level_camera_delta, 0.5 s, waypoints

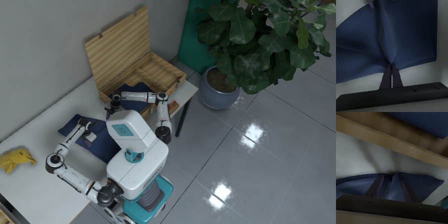R -180 1710 1043, -13 94 -32, 89 -3 -45, 60. L -308 1682 856, 0 100 -1, 82 -1 -57, 5. Base. Camera 2528, 11 82 57, 99 -13 0

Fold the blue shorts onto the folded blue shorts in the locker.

R500505500500500500499 L500500501500500500495
